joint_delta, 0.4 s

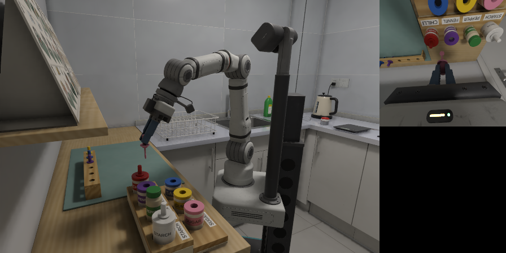R joints -63 5 95 -15 54 31, 350 462 239, 39 31 -87, -62 79 0, 11. Torso joints 340. Base. Camera 84 1053 435, 20 -95 -24, -98 -21 0

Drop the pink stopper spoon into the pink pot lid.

R362507494438541654489 B500500500
